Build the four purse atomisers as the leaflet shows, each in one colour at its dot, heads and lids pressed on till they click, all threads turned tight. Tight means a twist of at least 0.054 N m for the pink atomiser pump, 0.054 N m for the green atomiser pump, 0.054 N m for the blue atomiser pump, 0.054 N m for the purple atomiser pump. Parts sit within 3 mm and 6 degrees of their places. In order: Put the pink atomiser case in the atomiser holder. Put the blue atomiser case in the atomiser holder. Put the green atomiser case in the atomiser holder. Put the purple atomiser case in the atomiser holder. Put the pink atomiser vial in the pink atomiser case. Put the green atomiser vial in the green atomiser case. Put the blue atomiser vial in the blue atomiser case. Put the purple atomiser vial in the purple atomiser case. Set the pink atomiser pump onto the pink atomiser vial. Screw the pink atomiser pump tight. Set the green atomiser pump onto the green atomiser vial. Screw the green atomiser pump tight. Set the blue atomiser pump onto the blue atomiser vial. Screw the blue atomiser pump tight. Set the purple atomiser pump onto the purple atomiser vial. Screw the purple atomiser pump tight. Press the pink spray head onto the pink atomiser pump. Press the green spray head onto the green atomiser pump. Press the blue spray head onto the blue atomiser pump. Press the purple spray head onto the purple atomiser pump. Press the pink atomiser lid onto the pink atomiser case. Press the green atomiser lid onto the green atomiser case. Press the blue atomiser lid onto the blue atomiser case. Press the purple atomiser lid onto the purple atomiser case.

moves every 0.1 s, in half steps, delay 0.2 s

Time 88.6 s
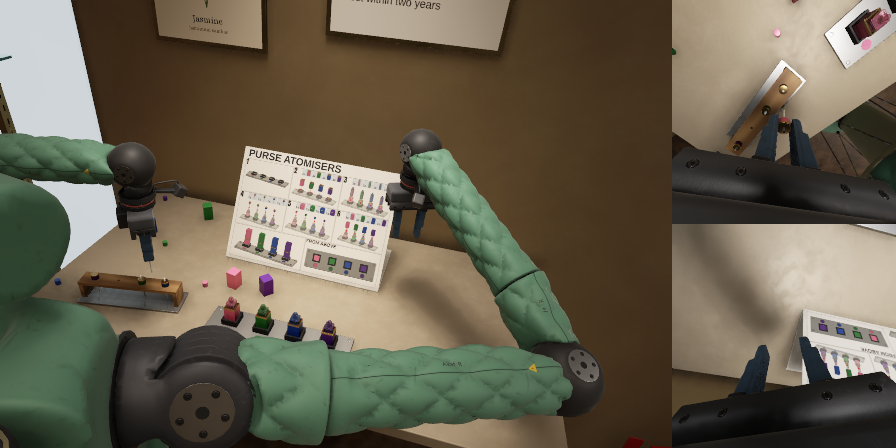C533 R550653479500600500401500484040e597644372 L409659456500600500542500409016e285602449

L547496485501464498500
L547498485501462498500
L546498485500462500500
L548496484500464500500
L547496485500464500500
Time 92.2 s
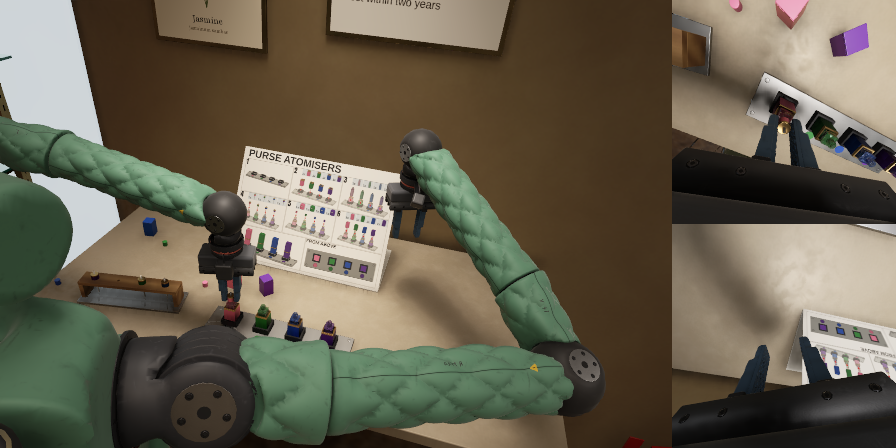C533 R550653479500600500401500484040e597643372 L452677445500600500600500499016e329597461

L499500497502538501500
L499500497500564500500
L498500499500588500500
L498500499500600500500
L499500497500602500500
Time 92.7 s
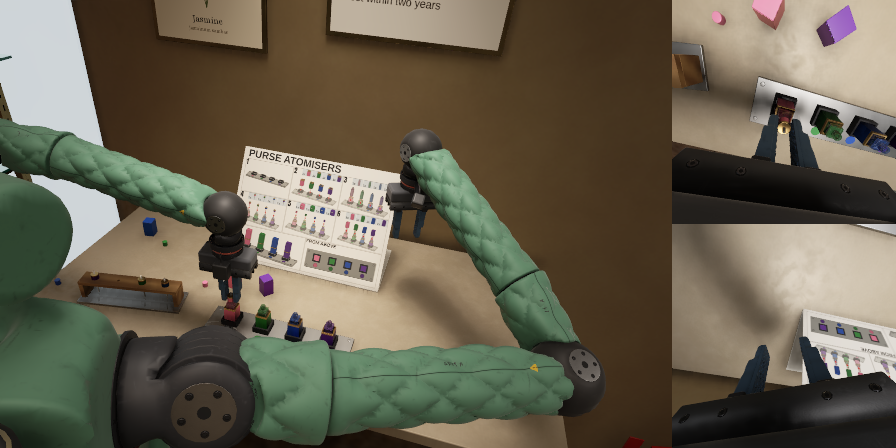C533 R550653479500600500401500484040e597643372 L452677445500600500593500464016e329600462

L499500497501600498500
L499500497501600498500e502526505
L499500497500602500500
L499500497500600500500
L499500497500602500500
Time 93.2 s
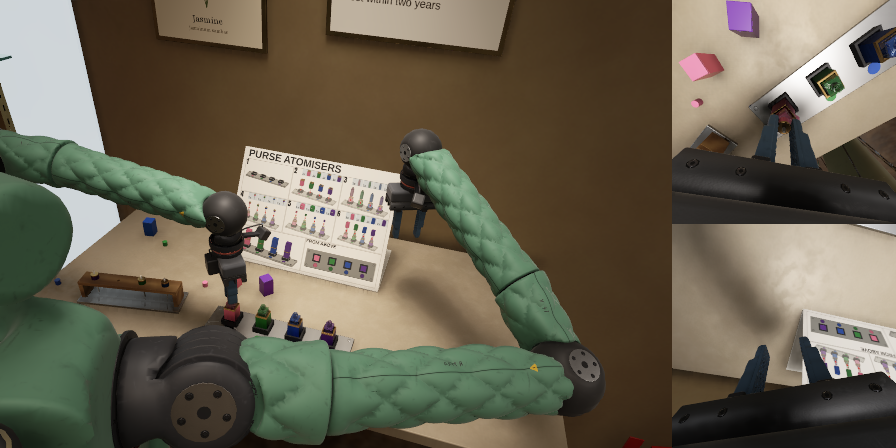C533 R550653479500600500401500484040e597643372 L452677445500600500524500403016e329606463

L499500497500600500500
L499500497500604500500
L499500497498602499500
L499500497498602499500
L499500497501602498500e505520503
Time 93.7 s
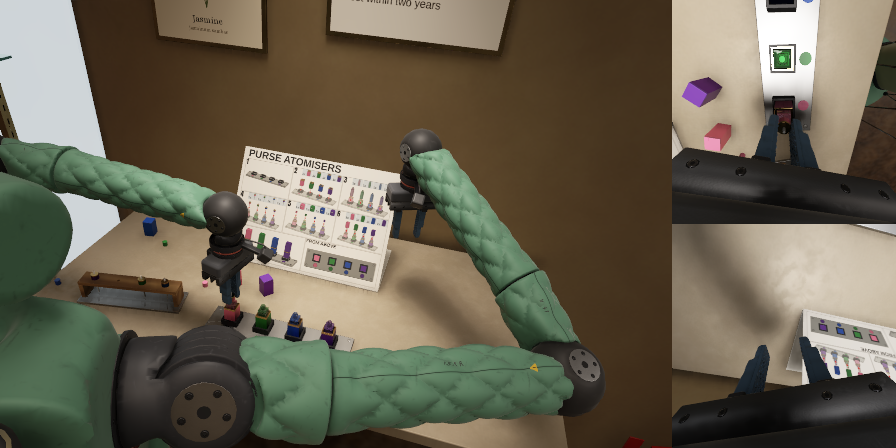C533 R550653479500600500401500484040e597643372 L452677445499600500428500431016e328611464

L499500497501600498500
L499500497500602500500
L499500497500600500500
L499500497500600500500
L499500497498600499500
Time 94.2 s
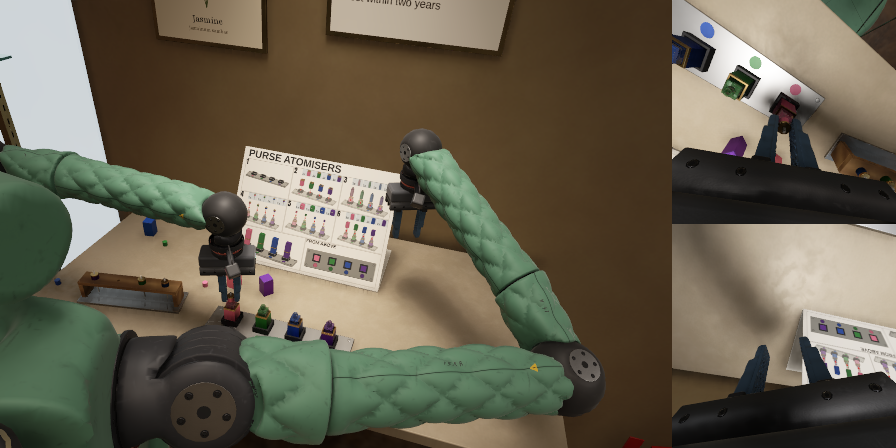C533 R550653479500600500401500484040e597643372 L452677445500600500402500519016e328615464

L499500497498602499500
L499498497500602500500
L499498497500600500500
L500498496500572500500
L500498496501530498500
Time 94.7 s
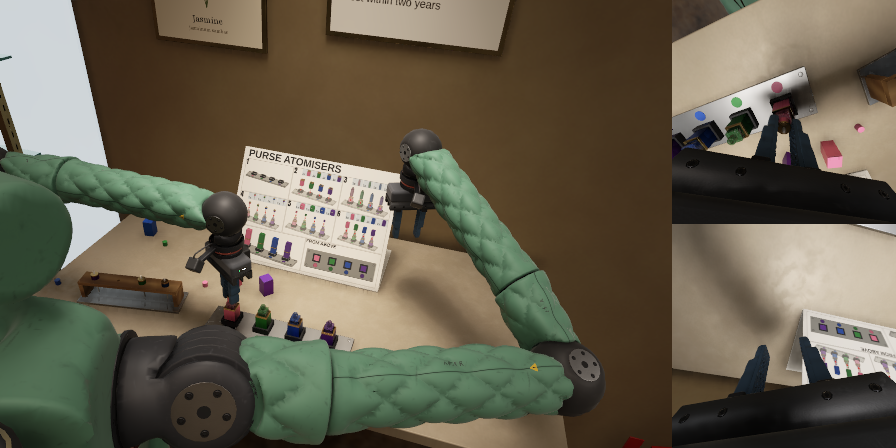C533 R550653479500600500401500484040e597643372 L452677445500600500450500587016e328619464

hold
hold
L499498497498478499510e509498500
L499498497498452499509
L499498497500426500500
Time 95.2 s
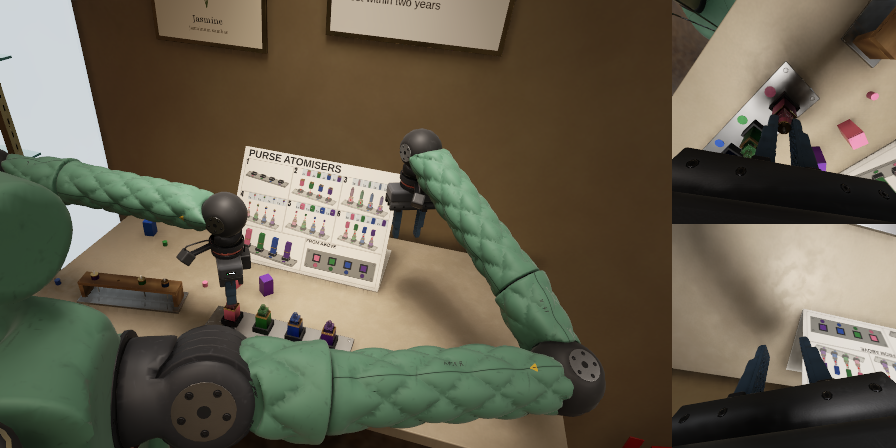C533 R550653479500600500401500484040e597643372 L452677445500600500465500594016e328619464

L499498497500408500500
L498498499500400500500
L498498499500400500500
L498498499500398500500
L499496497501400498500
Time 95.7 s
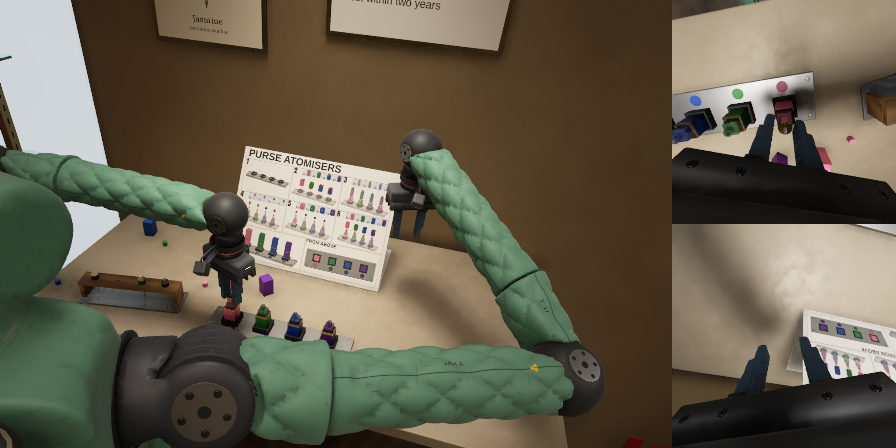C533 R550653479500600500401500484040e597643372 L453677445500600500406500535025e328616464

L499496497501398498500e507490499
L497498496500398500500
L496498498500400500500
L498496499500398500500
L499496497500398500500
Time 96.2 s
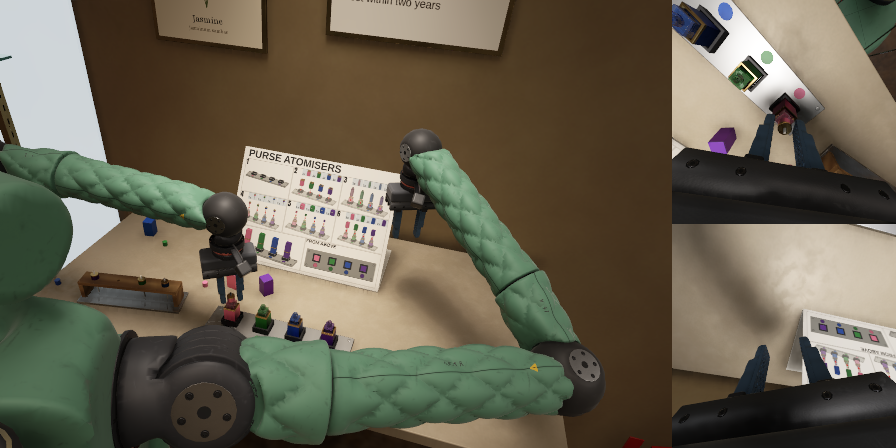C533 R550653479500600500401500484040e597643372 L452678445500600500413500451025e328613464

L499498497500400500500e507484499
L499498497500400500500
L499496497500400500500
L499496497500398500500
L496498498502396501500
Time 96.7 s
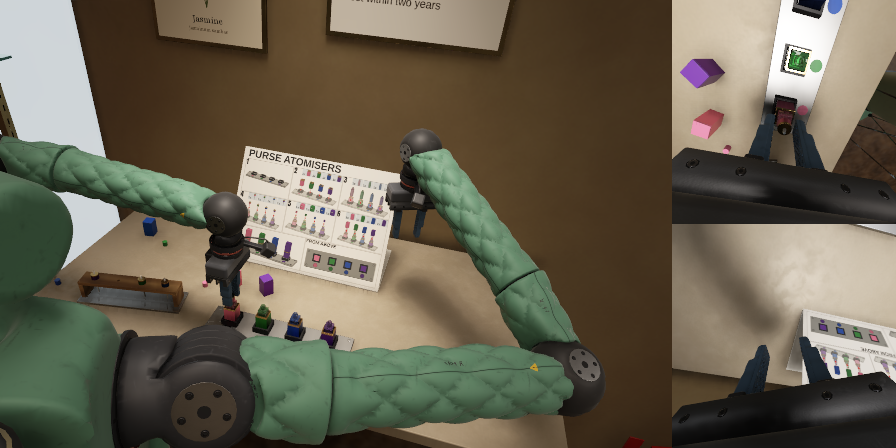C533 R550653479500600500401500484040e597643372 L453677445500600500491500400025e329607463

L496498498502398501500
L499496497500400500500
L499496497501398498500e511480496
L499498497500396500500
L499496497500398500500
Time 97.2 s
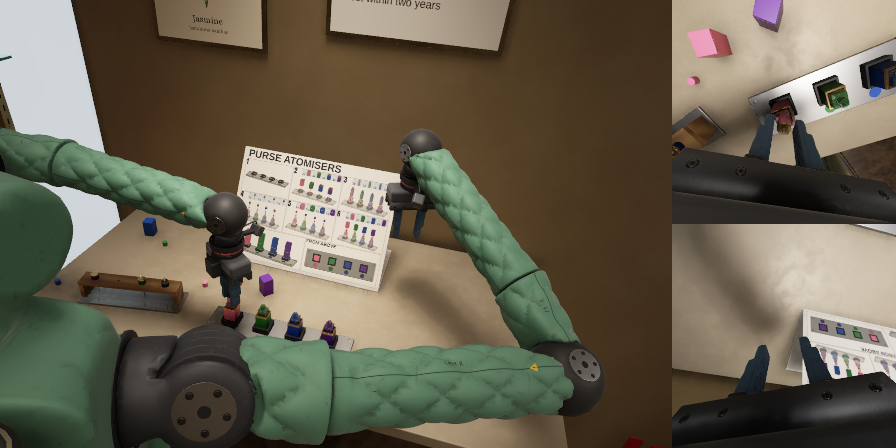C533 R550653479500600500401500484040e597643372 L452677445500600500584500445025e329601462

L498496499500400500500
L496496498500398500500
L499498497500398500500
L499498497500398500500
L499498497500404500500e514472494
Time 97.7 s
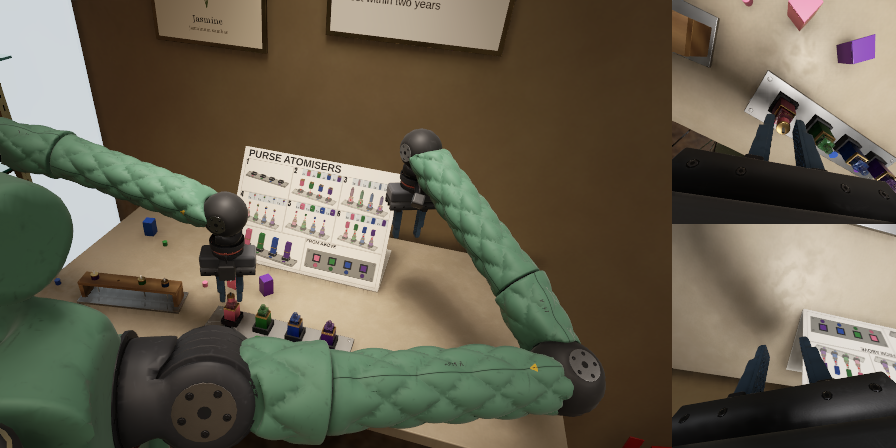C533 R550653479500600500401500484040e597643372 L452677445500600500596500528025e330595461

L499496497500442500500
hold
hold
hold
L496498498500522500484
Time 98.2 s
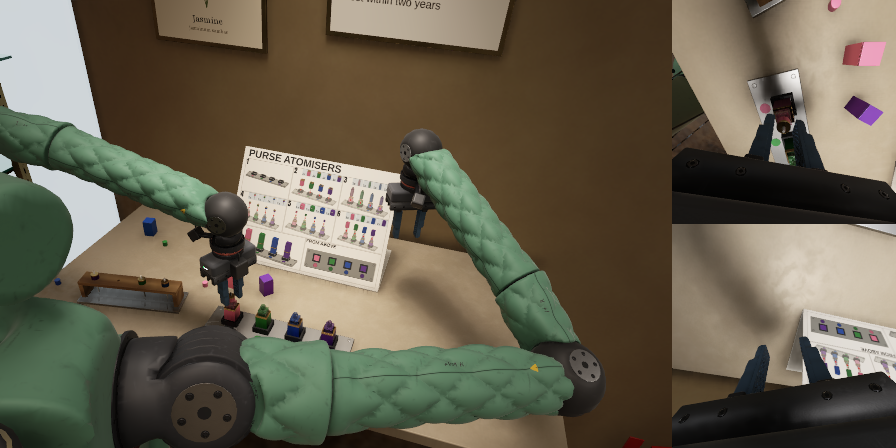C533 R550653479500600500401500484040e597643372 L453677445500600500566500575025e331590459

L496496498502548501500
L499496497500572500500
L499498497500592500500
L499498497501600498500
L499498497501602498500
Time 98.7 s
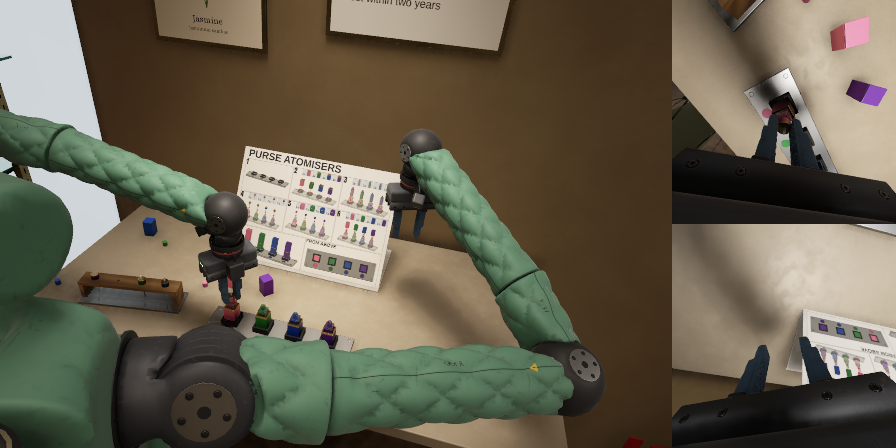C533 R550653479500600500401500484040e597643372 L452677445499600500595501532016e330595461

L499498497500602500500
L499496497500600500500
L499498497500602500500
L499498497499602497500
L499498497499602497500
